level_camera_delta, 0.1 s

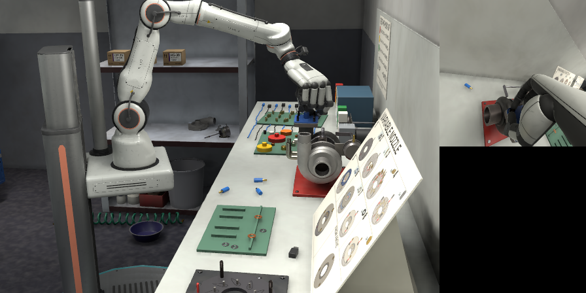R 300 443 1724, 4 100 -5, 63 -6 -77, 1, tips 25 50 154, 26 81 157, 9 63 91, -14 60 82, -31 59 74. Base. Camera 1450, -1 30 95, 100 3 0

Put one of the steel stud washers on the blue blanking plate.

R500500500500500500502t501498500i500502500m500499501r500500500l501499501
